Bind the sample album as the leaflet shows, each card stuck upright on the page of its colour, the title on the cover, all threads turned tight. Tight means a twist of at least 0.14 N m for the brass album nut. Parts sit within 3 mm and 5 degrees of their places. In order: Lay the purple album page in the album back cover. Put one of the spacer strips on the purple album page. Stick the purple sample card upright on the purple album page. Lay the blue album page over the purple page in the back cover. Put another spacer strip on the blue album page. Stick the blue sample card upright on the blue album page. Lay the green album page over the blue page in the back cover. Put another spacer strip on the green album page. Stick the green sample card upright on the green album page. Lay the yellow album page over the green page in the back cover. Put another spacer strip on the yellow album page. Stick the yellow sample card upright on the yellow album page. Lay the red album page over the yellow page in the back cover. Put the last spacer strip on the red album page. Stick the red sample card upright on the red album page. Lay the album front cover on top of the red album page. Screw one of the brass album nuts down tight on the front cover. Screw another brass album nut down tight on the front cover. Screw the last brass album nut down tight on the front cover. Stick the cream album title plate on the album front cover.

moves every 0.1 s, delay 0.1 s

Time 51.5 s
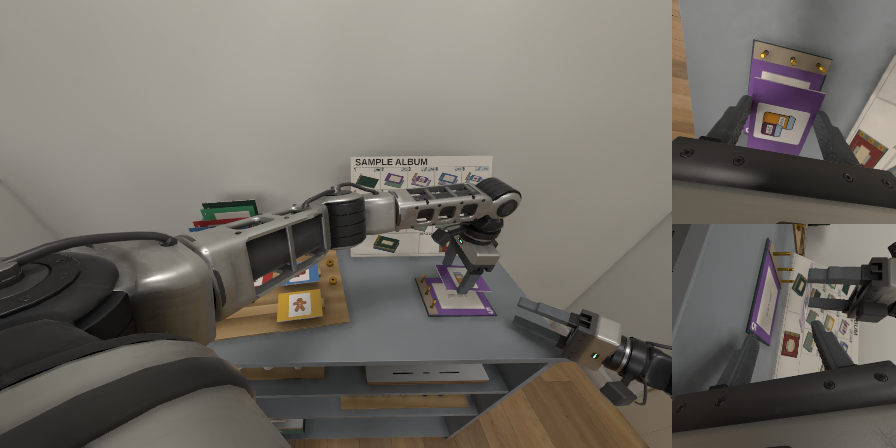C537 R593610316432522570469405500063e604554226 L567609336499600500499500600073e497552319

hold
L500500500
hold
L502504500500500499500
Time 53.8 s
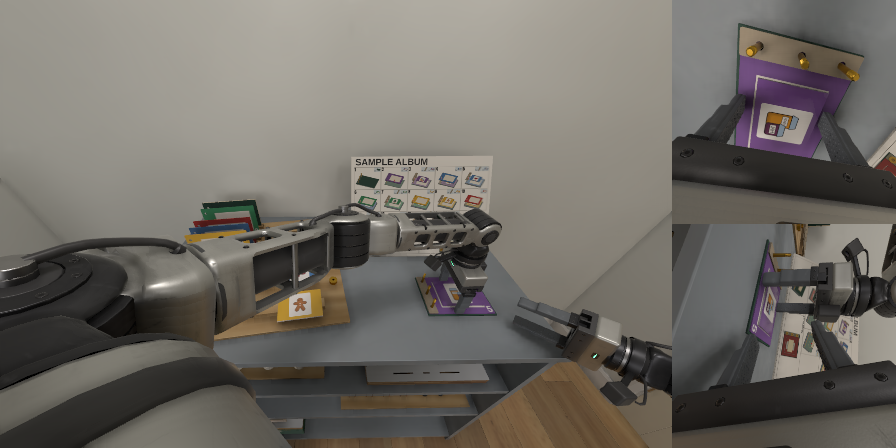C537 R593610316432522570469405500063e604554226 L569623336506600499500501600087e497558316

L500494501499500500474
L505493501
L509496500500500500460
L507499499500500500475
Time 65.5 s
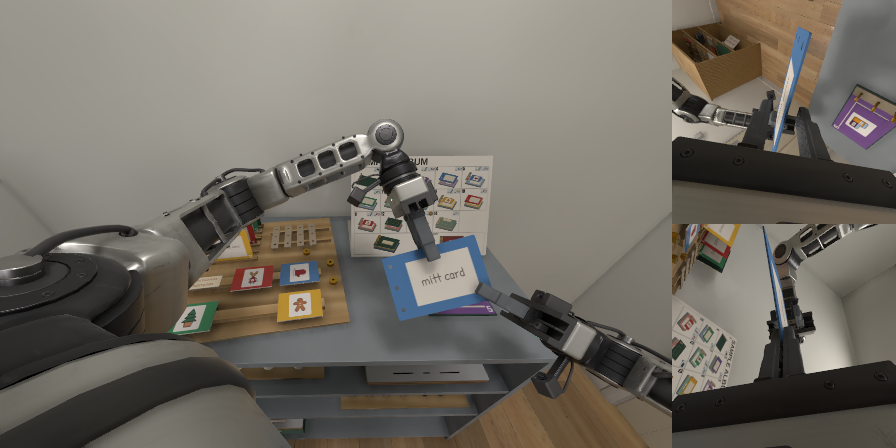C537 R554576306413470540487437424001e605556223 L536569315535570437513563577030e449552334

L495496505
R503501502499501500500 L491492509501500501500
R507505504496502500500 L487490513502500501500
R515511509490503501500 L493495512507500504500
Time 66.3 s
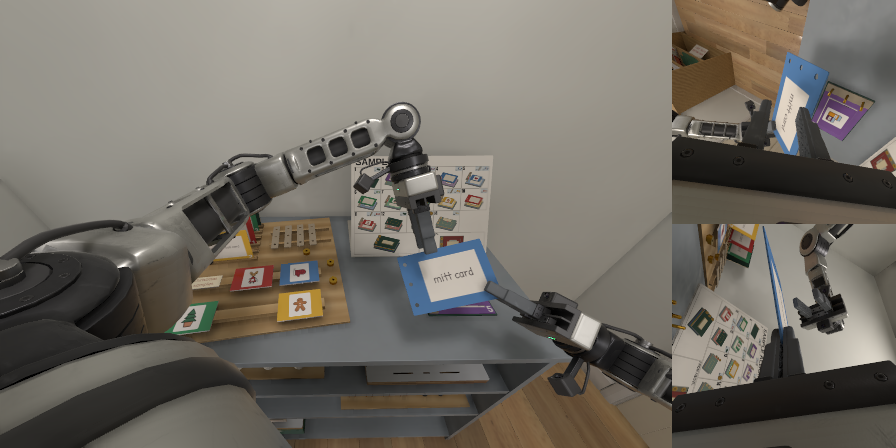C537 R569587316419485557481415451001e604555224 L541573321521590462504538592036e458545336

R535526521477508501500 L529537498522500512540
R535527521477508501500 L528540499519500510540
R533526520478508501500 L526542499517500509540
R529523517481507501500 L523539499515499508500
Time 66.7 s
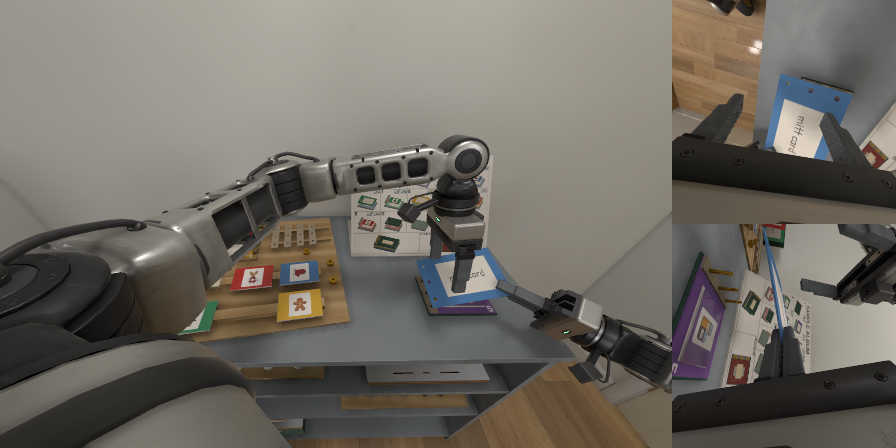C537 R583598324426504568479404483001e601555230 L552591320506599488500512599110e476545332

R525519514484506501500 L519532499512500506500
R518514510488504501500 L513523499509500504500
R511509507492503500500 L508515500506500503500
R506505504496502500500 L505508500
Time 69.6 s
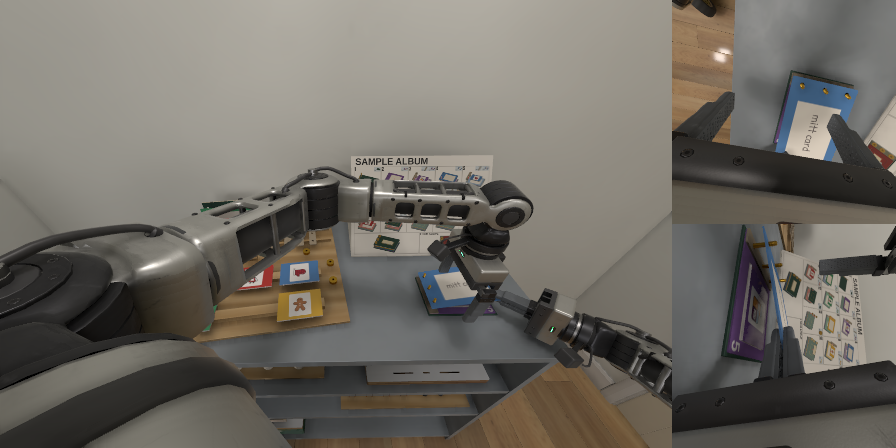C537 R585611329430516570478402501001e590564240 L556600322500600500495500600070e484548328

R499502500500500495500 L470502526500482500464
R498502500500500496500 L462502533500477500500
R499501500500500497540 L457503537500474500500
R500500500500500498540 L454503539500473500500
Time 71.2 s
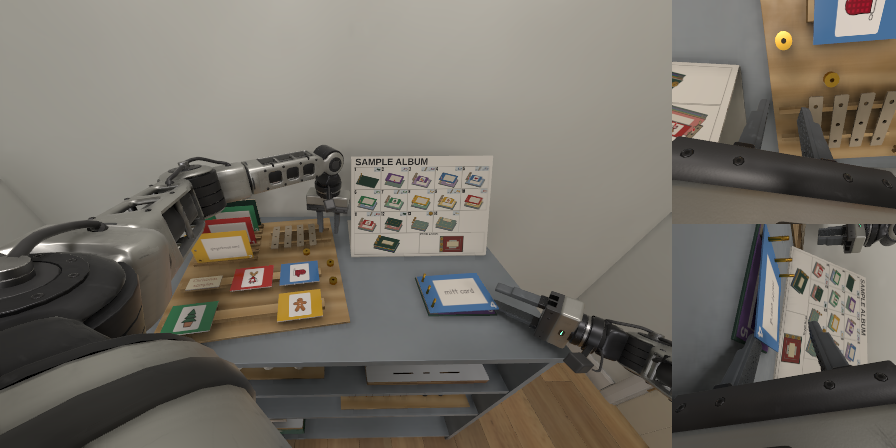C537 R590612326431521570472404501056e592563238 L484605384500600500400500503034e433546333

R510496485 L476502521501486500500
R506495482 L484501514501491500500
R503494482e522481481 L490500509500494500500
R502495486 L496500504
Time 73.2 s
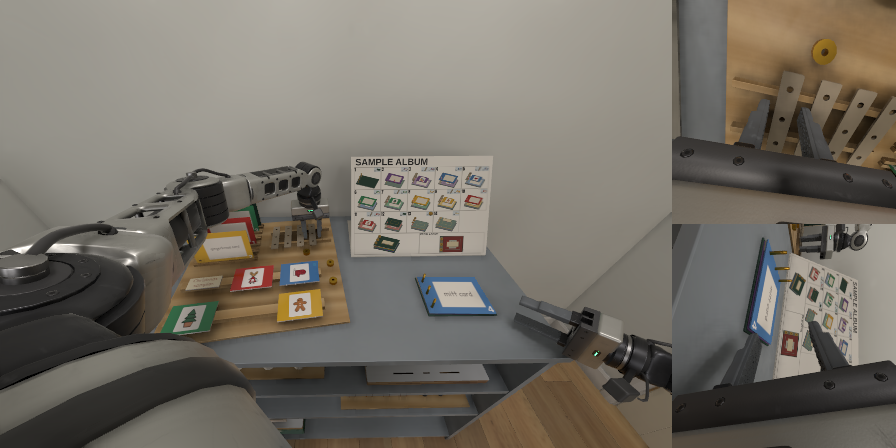C537 R594609317431521570472404501056e602555228 L476620390500600501401500486034e435551332

L500500500500500500484
hold
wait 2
R500500499 L500500500500500500496
hold
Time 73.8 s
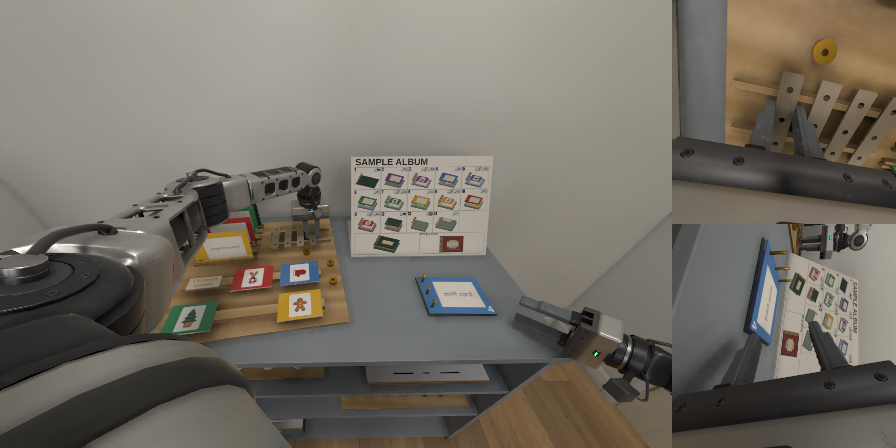C537 R593609317431521570472404501056e602555228 L476620390500600501401500486022e435551332

hold
hold
L500493500
L501486499
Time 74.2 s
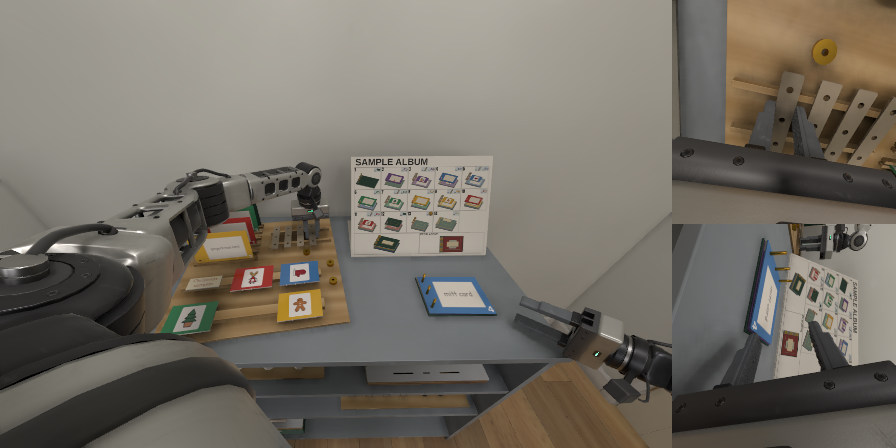C537 R594609317431521570472404501056e602555228 L476619390500600501401500486022e434551332

L503479495
L508476488499501500500
L517482475
L527492463500502501500e491496498
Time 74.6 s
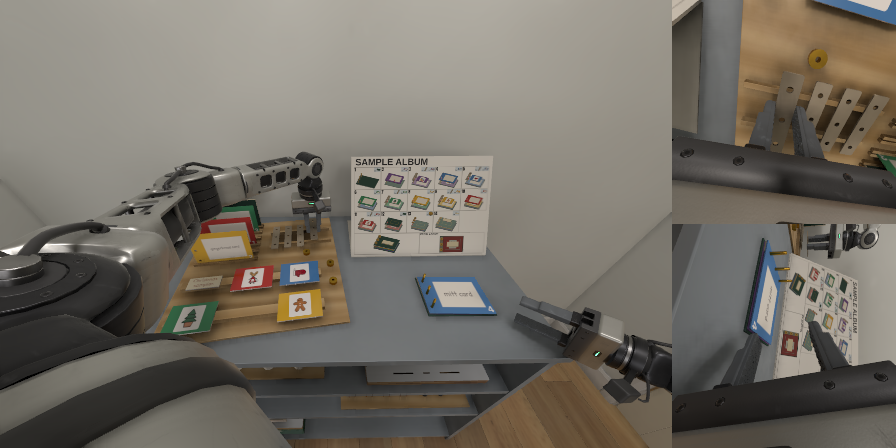C537 R594609317431521570472404501056e602555228 L479610385500600500401500487022e431548332

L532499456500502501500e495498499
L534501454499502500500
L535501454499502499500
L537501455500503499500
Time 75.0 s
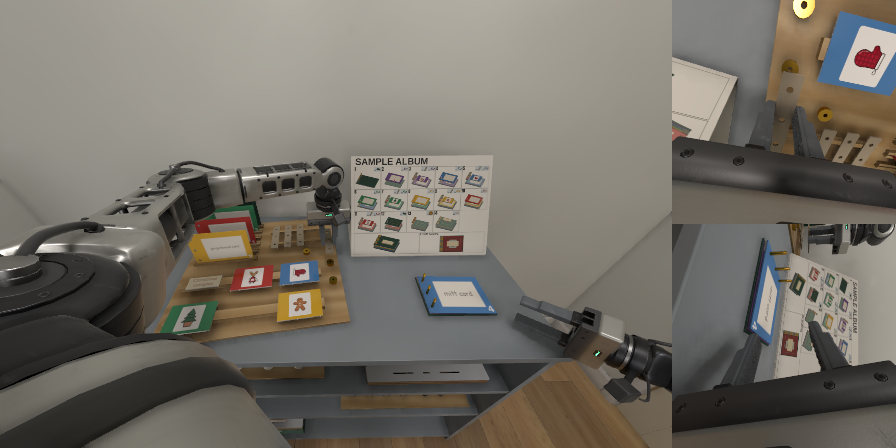C537 R594609317431521570472404501056e603554228 L493610366500600501400500490022e430548332

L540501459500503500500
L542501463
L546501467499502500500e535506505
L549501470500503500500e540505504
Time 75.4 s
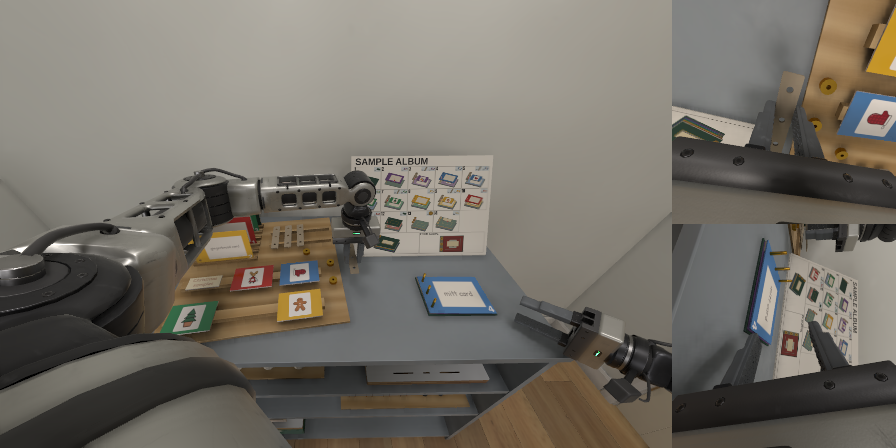C537 R594609317431521570472404501056e603555228 L514611348499600500400499494022e441552333

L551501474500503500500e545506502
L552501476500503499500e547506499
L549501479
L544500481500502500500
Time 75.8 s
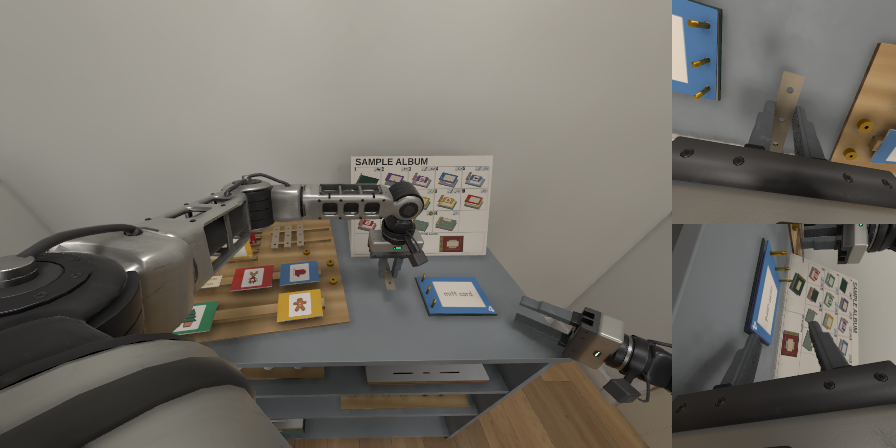C537 R594609317431521570472404501056e602555228 L535611338500600500400500498022e461554333

L536500484
L528500488
L518500492500501499500
L511500495
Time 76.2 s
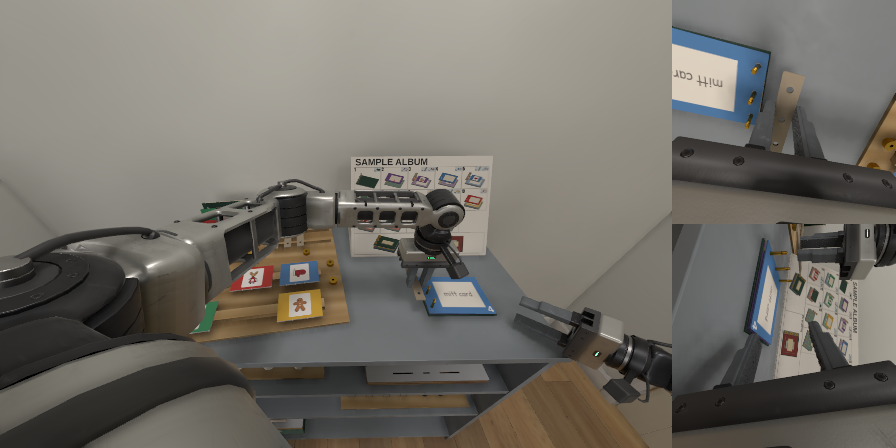C537 R594609317431521570472404501056e602555228 L546611333500600500400500500022e473555330

L505500498
hold
hold
L502501500
L505502500
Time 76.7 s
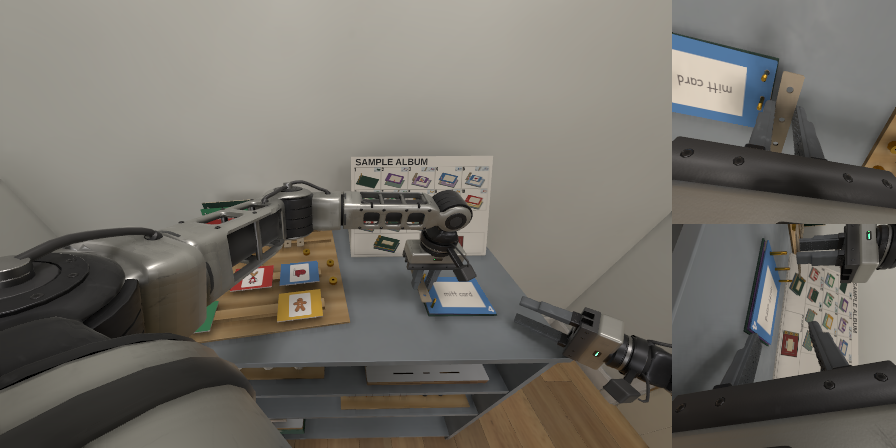C537 R594609317431521570472404501056e603555228 L547611333500600500400500500022e475555330

L509503500
L512503501
L514503501501499500500
L514504501
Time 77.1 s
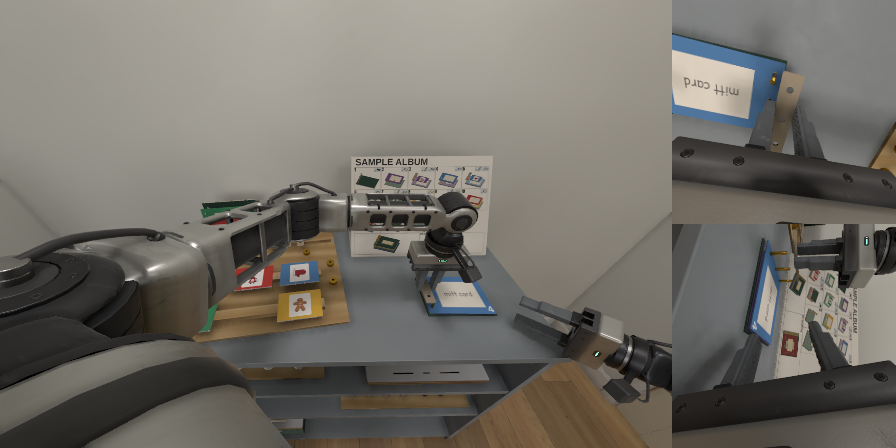C537 R594609317431521570472404501056e602555228 L551612333500600500400500499022e480555328

L509504500
L503504500
hold
hold
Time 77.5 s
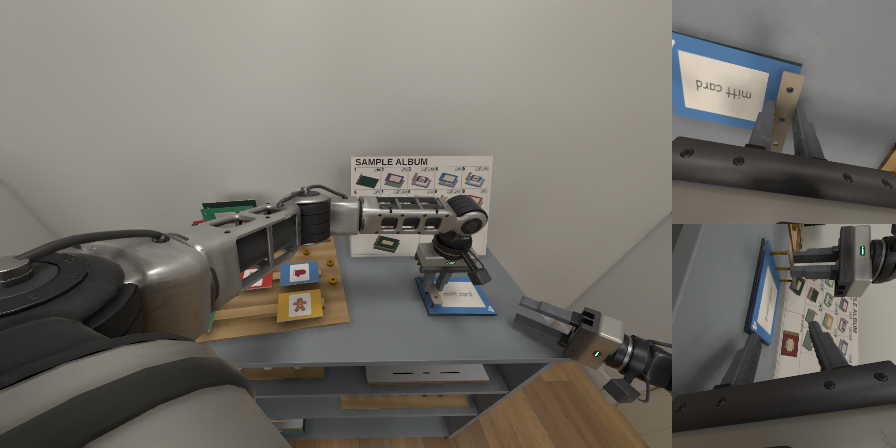C537 R594609317431521570472404501056e602555228 L554614333500600501400500499022e482555327

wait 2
L500501499499500500500
L501502498
L501503499499500500500
L500504500
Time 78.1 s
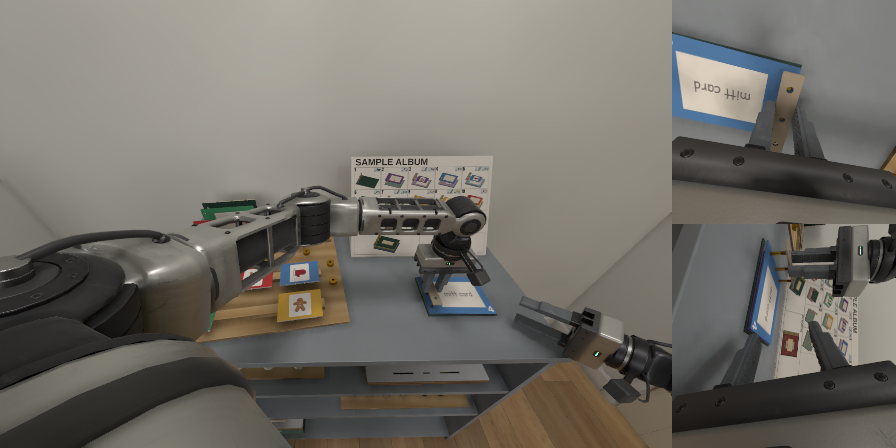C537 R594609317431521570472404501056e602555228 L554615333500600500400500499022e482556326

L500505500
L500505500
L500506500
L500506500
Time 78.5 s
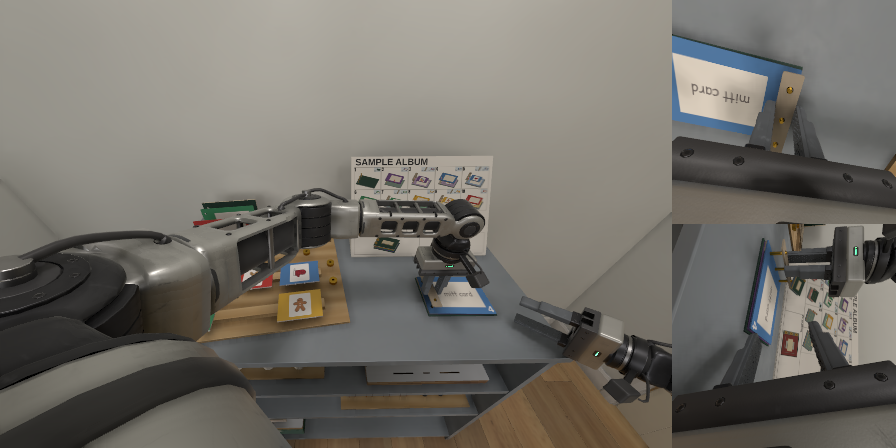C537 R594609317431521570472404501056e602555228 L554617333500600500400500499022e482557326

L500505500
L500507500
L500500500
hold
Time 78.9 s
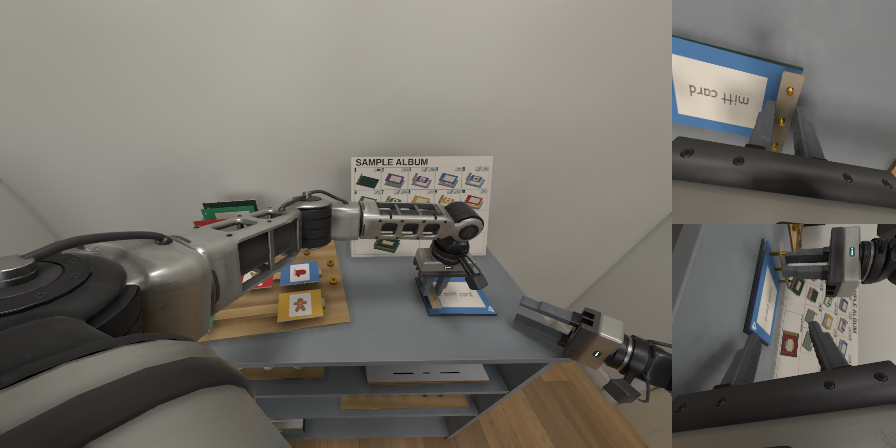C537 R594609317431521570472404501056e603555228 L554617333500600500400500499022e483557326

hold
L500500500
hold
hold
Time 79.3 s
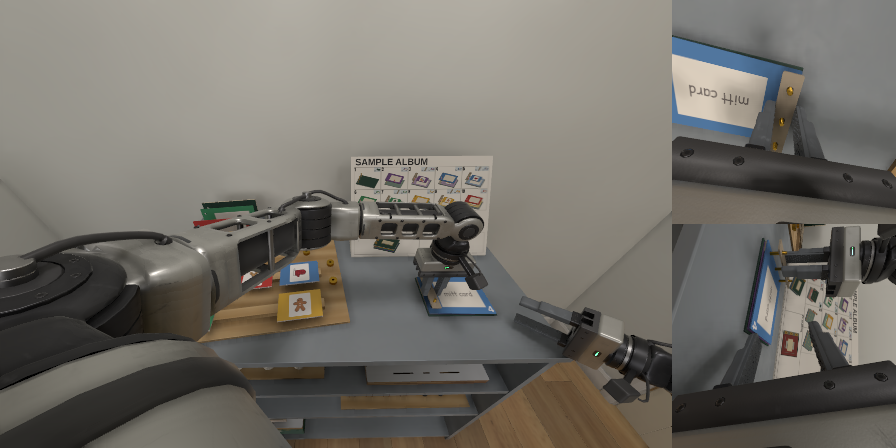C537 R594609317431521570472404501056e602555228 L554617333500600500400500499022e482557326

L500501500
hold
L500501500
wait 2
L499500500
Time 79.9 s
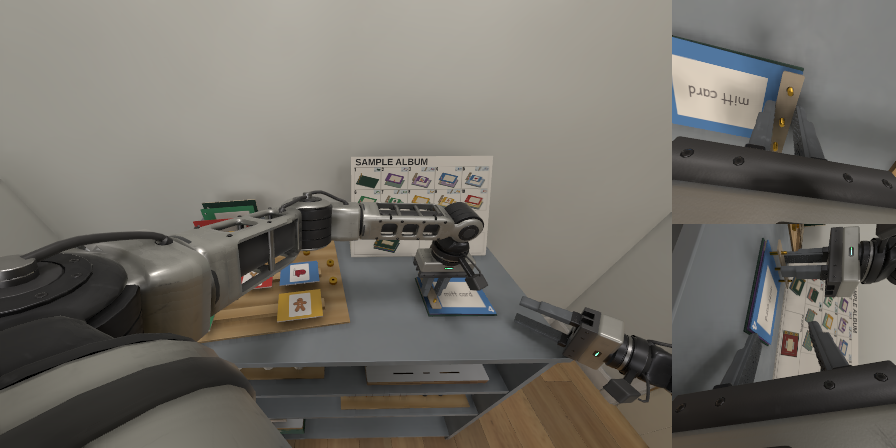C537 R594609317431521570472404501056e602555228 L554618333500600500400500499022e482557326

hold
hold
L500500501
L501500501
L501500500
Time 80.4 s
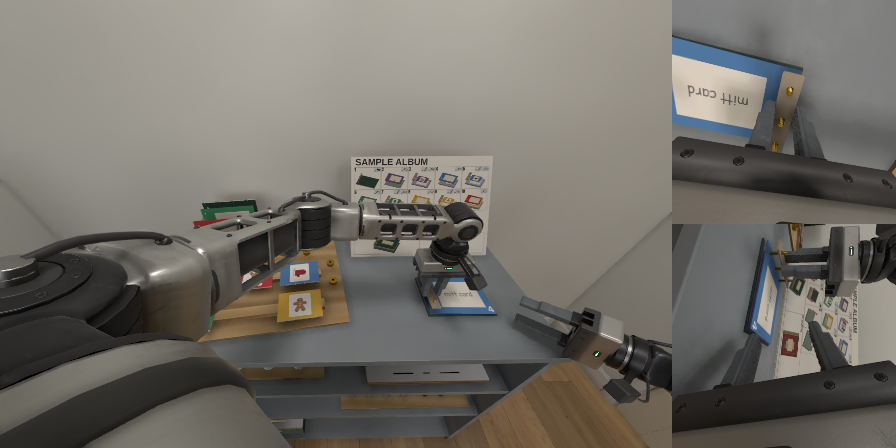C537 R594609317431521570472404501056e602555228 L554618333500600500400500499022e482557326

L501500499
L500500499
L500500498
L499500499
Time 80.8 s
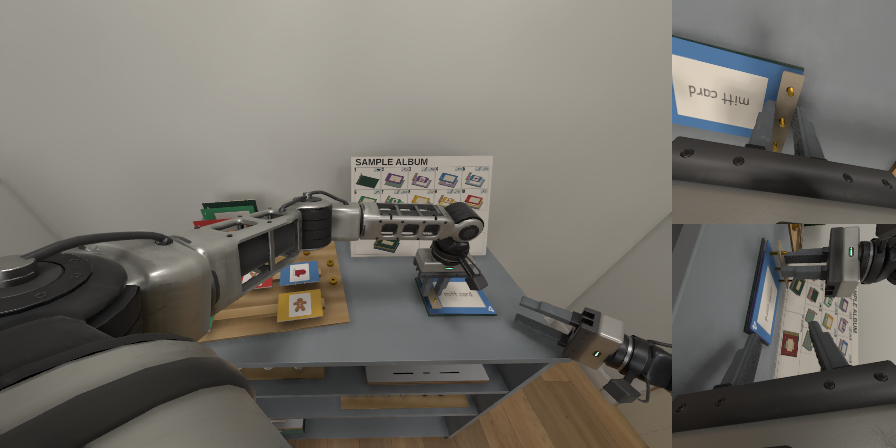C537 R594609317431521570472404501056e602555228 L554618333500600500400500499022e483557326

hold
L499500501
hold
hold
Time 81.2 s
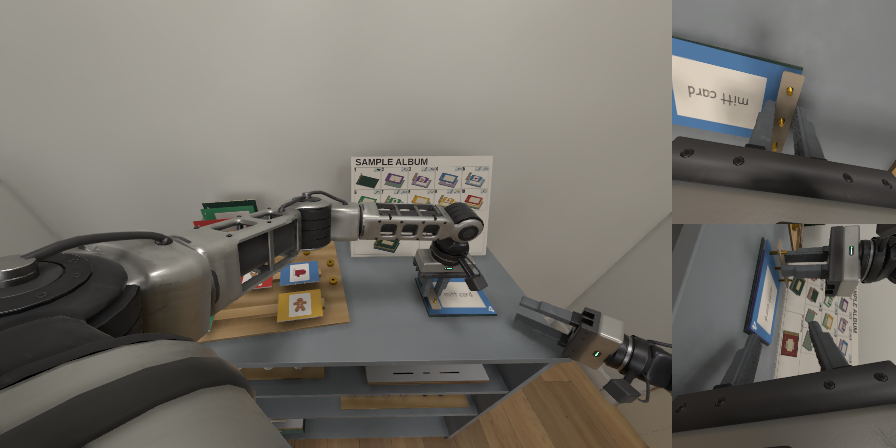C537 R594609317431521570472404501056e602555228 L554618333500600500400500499022e482557326

L501500500
hold
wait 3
L500502500
L500504500
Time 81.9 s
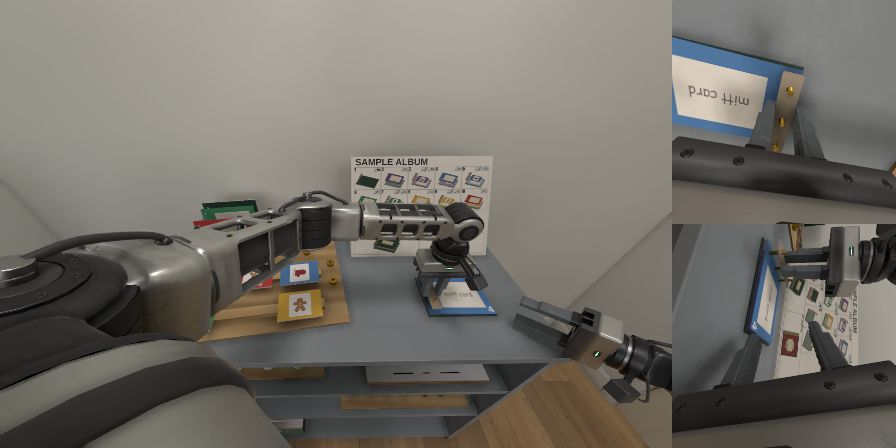C537 R594609317431521570472404501056e602555228 L554618333500600500400500499022e482557326

L500506500
L500506500
L500506500
L500505500
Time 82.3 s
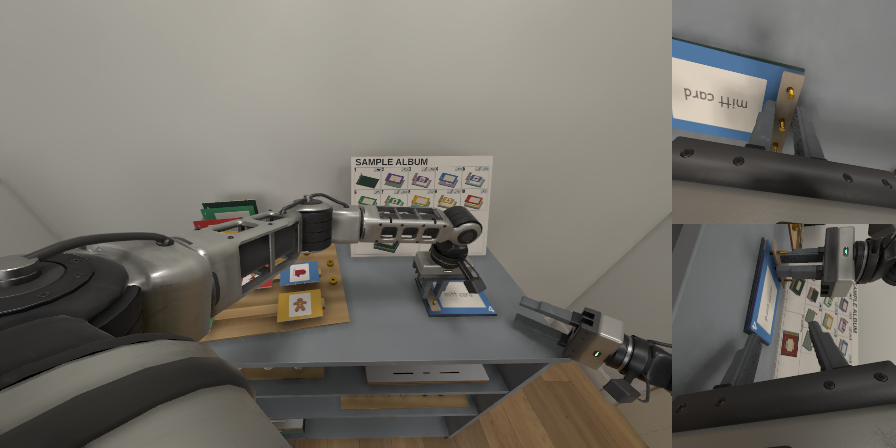C537 R594609317431521570472404501056e602555228 L554620333500600500400500499022e483559325

L500505500
L500505500
hold
L500501500
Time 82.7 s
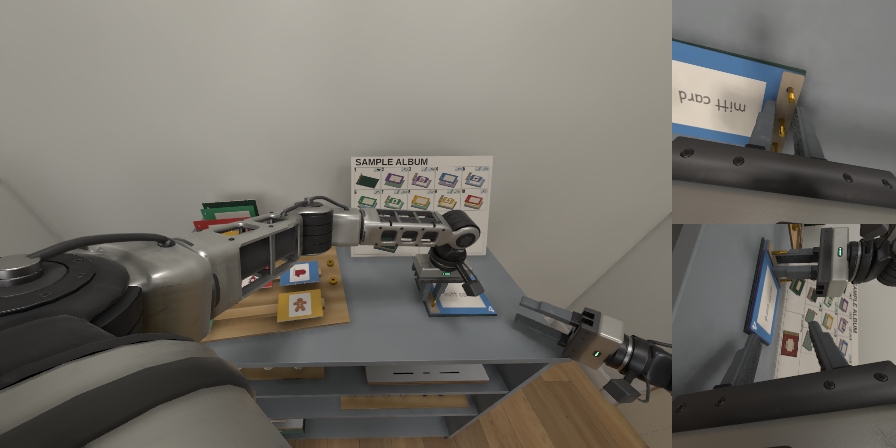C537 R594609317431521570472404501056e602555228 L554622333500600500400500499022e483559325

hold
hold
L500501500500500500510
hold
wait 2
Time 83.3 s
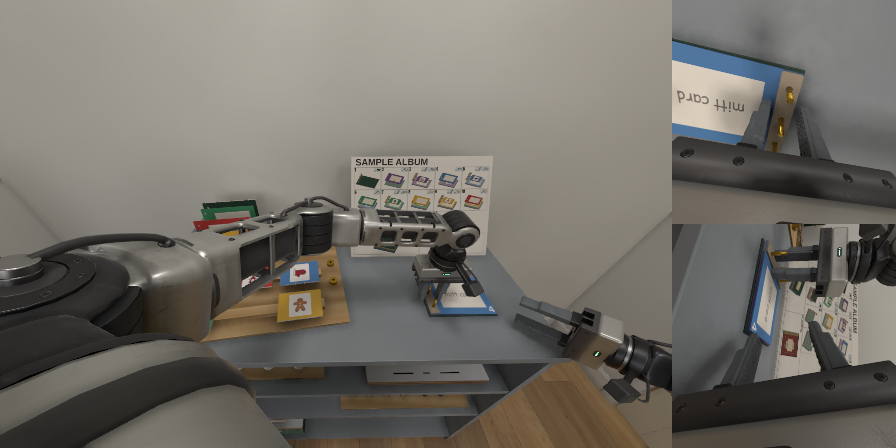C537 R594609317431521570472404501056e602555228 L554622333500600500400500499031e483559325

L500498500
L500493500
L499483500
L497474501500501500500
L489472503500506500540
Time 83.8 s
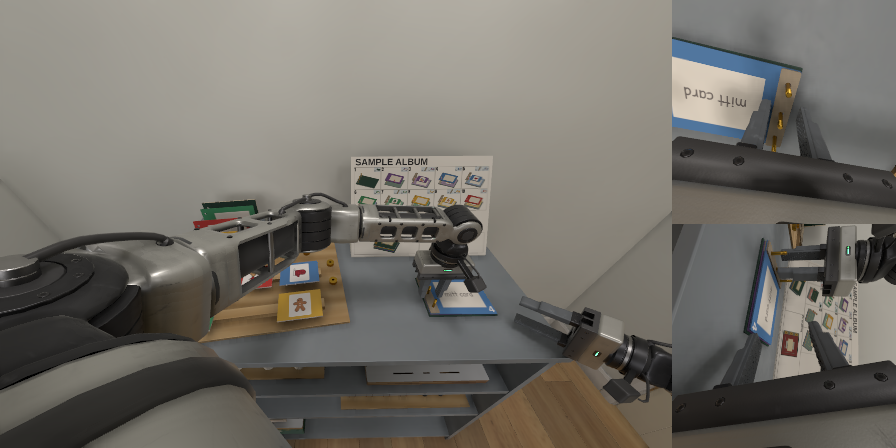C537 R594609317431521570472404501056e602555228 L553616333500600500400500499032e482557326

L476478505500512500540
L461486508500518500540e461491516
L449493510499523500522
L443496511499526501500
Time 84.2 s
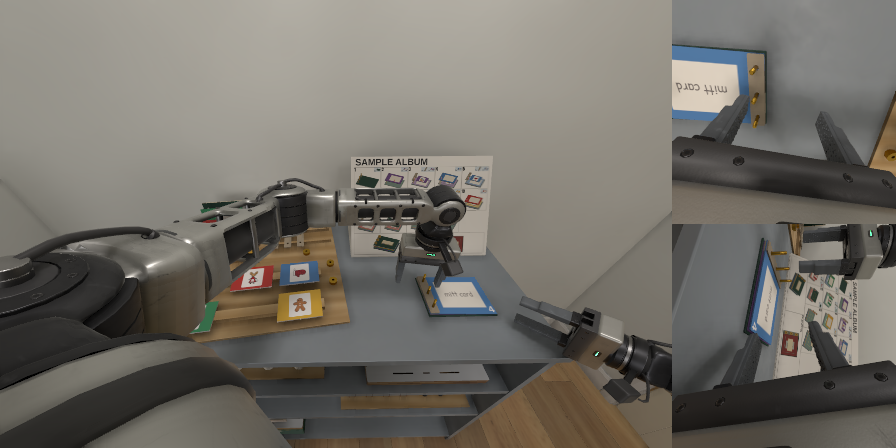C537 R594609317431521570472404501056e602555228 L535609337500600500404500528092e466554332

L441498511500527501500
L442498511500528500500
L442498511499528500500
L442497511499527501500
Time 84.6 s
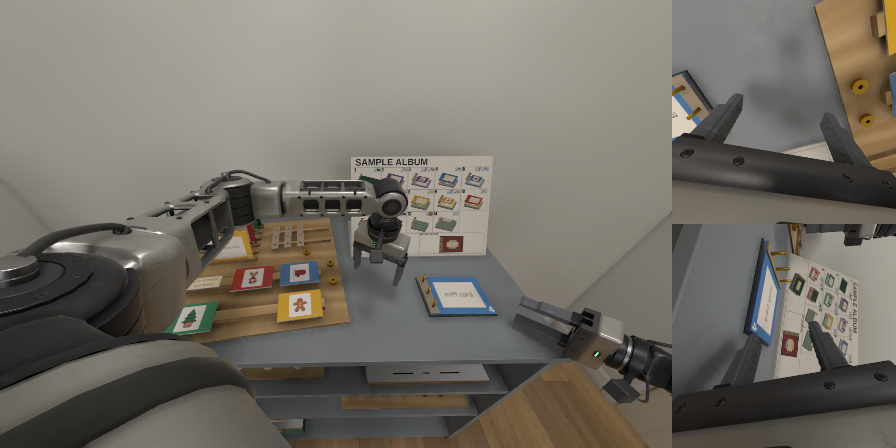C537 R594609317431521570472404501056e602555228 L514608341500600500420500560092e442551334

L441497511500527501500
L442497511500528500500
L442498511500528500500
L444498511500526500500
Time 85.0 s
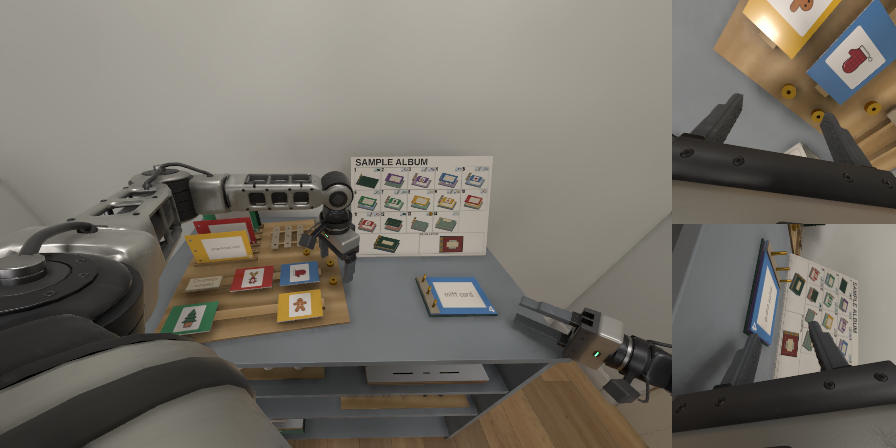C537 R594609317431521570472404501056e602555228 L489607346500600500450500587092e419545328

L449498510500524501500
L457498508500521501500
L465498507500517500500
L474499505499512500500
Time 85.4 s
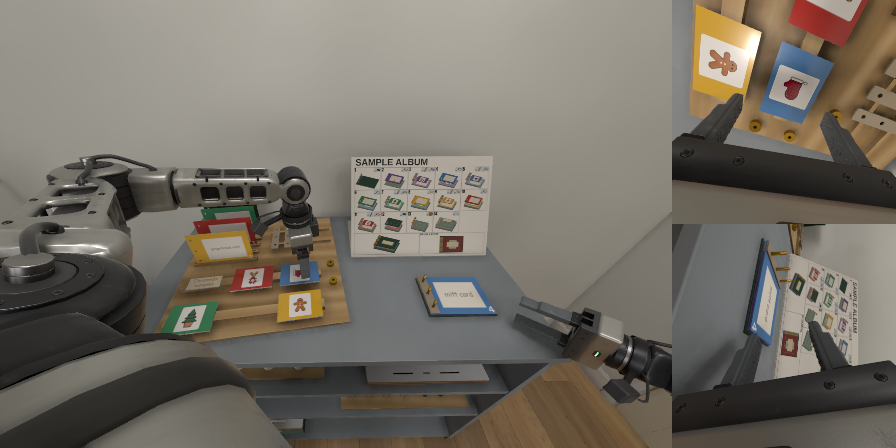C537 R594609317431521570472404501056e602555228 L468606349500600500481500598092e405539319

L483499504500508500500
L491499503500505500500
hold
hold
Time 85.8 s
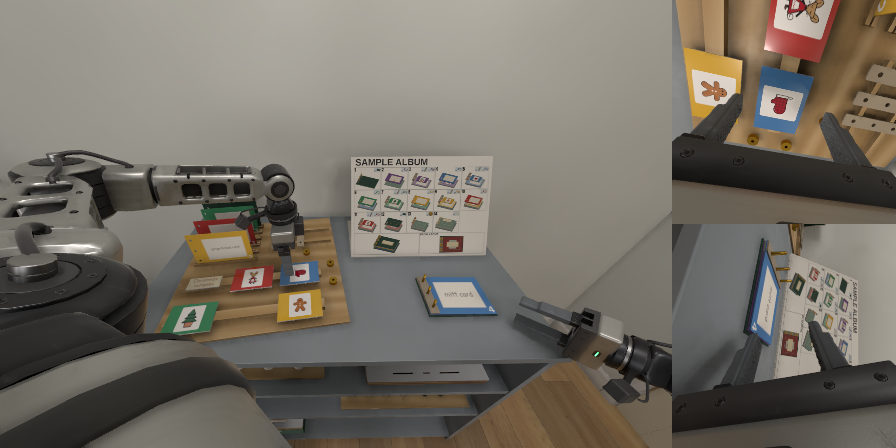C537 R594609317431521570472404501056e602555228 L465605350500600500487500599092e402537317

hold
L500503500
L500507499
L500513499500499501500
L500518500
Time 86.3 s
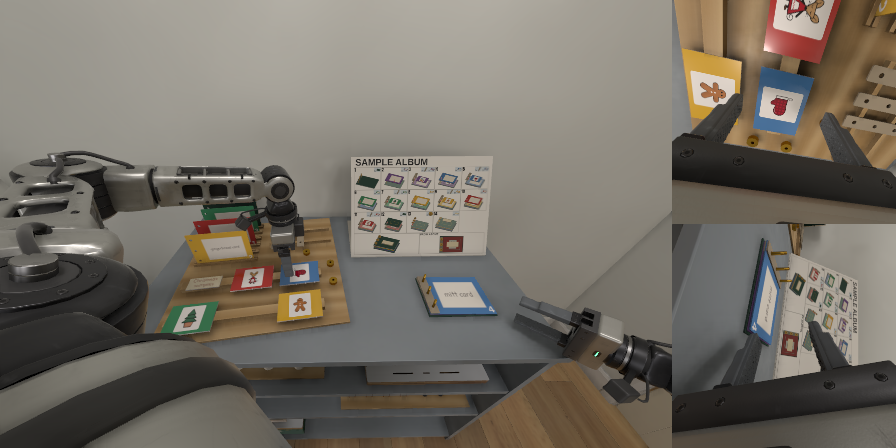C537 R594609317431521570472404501056e602555228 L465607350500600500487500599092e403538317

L500521500
L500521499
L500518499
L500514500
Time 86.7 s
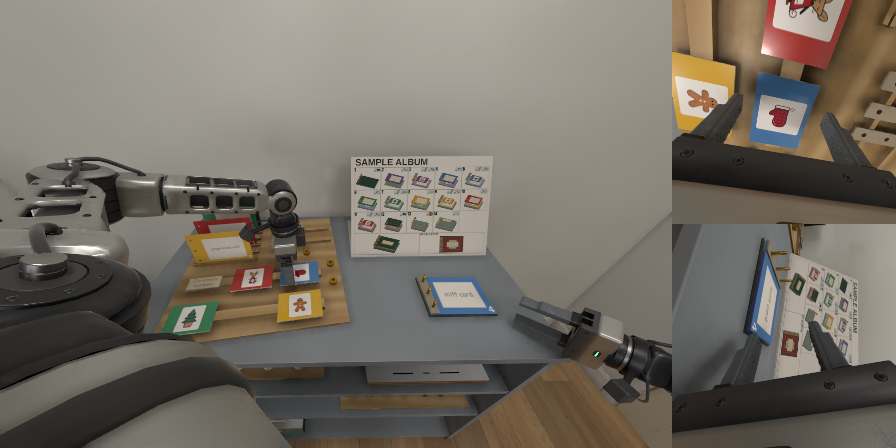C537 R594609317431521570472404501056e602555228 L465617350499600500486500599092e404540318

L500509500
L500505500
hold
hold
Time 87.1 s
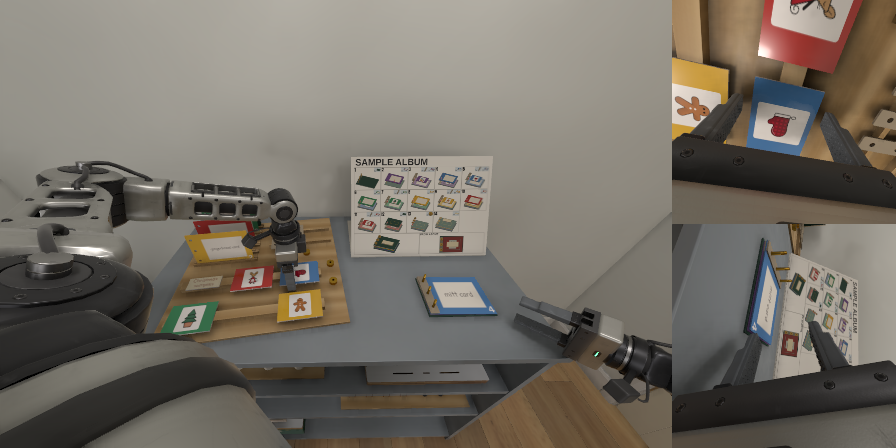C537 R594609317431521570472404501056e602555228 L465619350499600500486500599092e405541319

L500500500500500500479
hold
hold
L500500500500500500496
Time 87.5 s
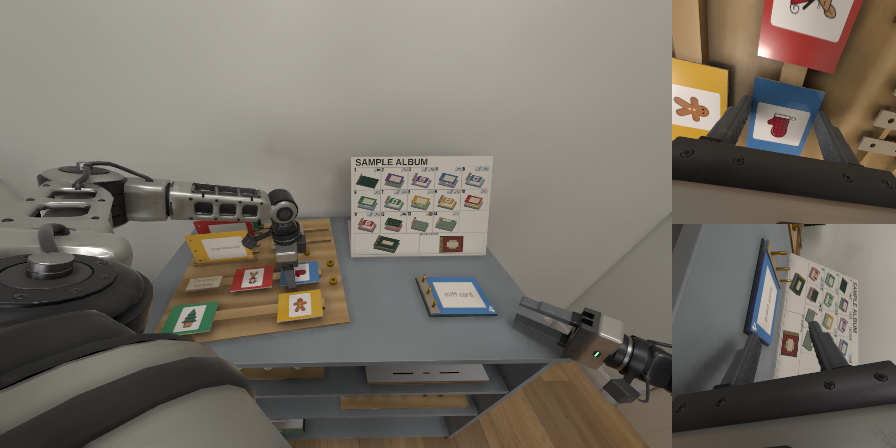C537 R594609317431521570472404501056e602555228 L465619350499600500486500599073e405541319

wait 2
L500493500
L501485500
L506476499
L516472498
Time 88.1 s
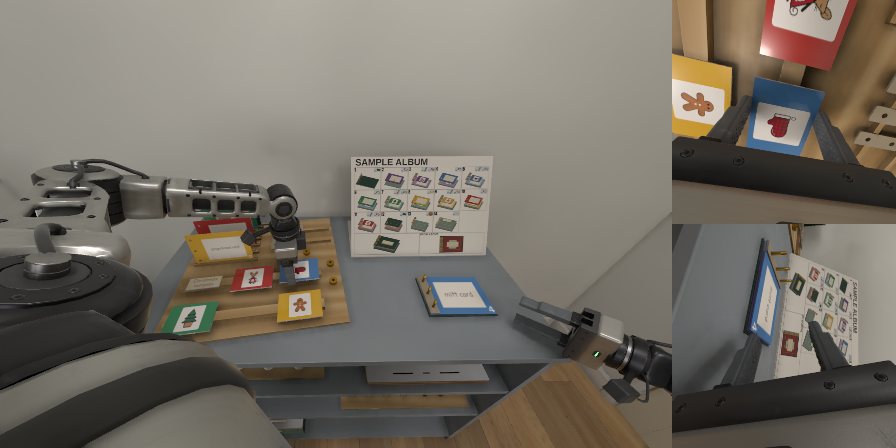C537 R594609317431521570472404501056e602555228 L467612350500600500486500599073e404540318

L532474496500501500500e518502514
L547479494500502500500e529506521
L555484493500503500500e541510525
L558489492e545510524
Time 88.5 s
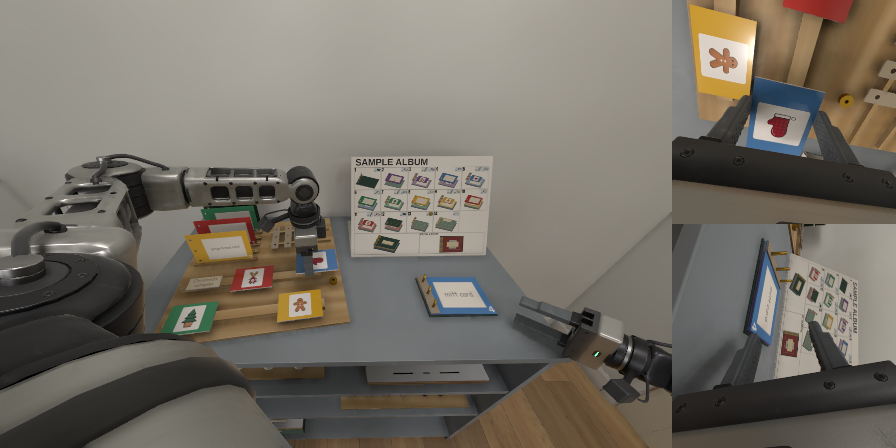C537 R594609317431521570472404501056e602555228 L484604348499600500489500599073e415542326

L559493492500502500500e549512521
L559496492500502500500e553510518
L560498492500502500500
L560499492501503499500
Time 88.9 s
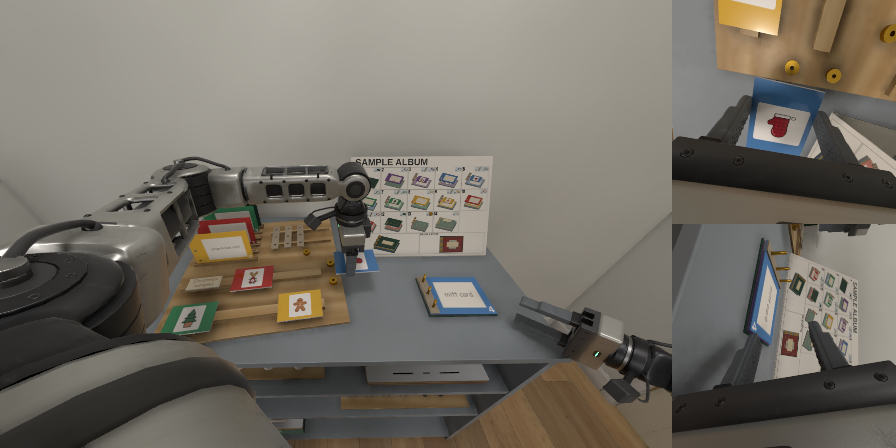C537 R594609317431521570472404501056e602555228 L509602344499600500491500600073e438546334

L560500491
L559501492500502499500
L559503492500503500500
L559505492
